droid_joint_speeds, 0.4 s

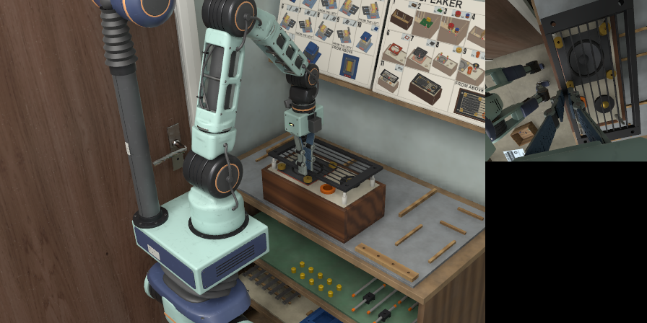R joints -1 10 7 128 -2 42 -80, 383 46 187, 0 0 -100, 100 0 0, 11. Torso joints 379. Base. Camera -675 -999 1090, 54 67 -51, 75 -65 -7

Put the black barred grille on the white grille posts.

[-0.01, -0.03, 0.01, 0.04, 0.00, -0.01, 0.02, 1.00, 0.000, 0.000, 0.000, 0.000]
